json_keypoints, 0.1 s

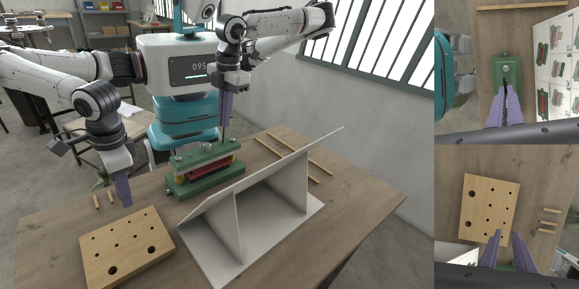R 410 -309 108, 0 -1 -100, -99 -17 0, 25. L 315 13 203, 0 0 -100, 98 22 0, 4. Base. Camera 836 -284 539, -72 38 -58, 44 90 4
{"right": {"points": [409.6, -308.0, 227.7, 432.0, -304.8, 107.7, 387.3, -312.6, 107.7]}, "left": {"points": [314.6, 13.8, 322.5, 326.7, 16.0, 202.6, 303.0, 10.6, 202.5]}, "base": [0.0, 0.0, 0.000]}

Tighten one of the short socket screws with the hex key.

{"right": {"points": [409.6, -307.9, 227.6, 431.9, -304.7, 107.6, 387.2, -312.5, 107.6]}, "left": {"points": [315.0, 13.9, 321.6, 324.6, 10.6, 201.6, 305.4, 16.1, 201.6]}, "base": [0.1, 0.0, 0.000]}
